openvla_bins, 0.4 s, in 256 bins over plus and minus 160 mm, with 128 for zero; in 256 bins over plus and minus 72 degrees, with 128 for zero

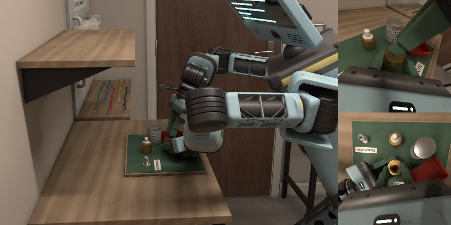R 8 66 1472, -37 92 13, -35 -27 90, 32. L 7 113 1485, -54 14 83, 82 -16 55, 49. Base. Camera 1423, 0 -96 -29

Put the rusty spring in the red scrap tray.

128 128 128 128 128 128 31 128 128 128 128 128 128 91 128 128 128
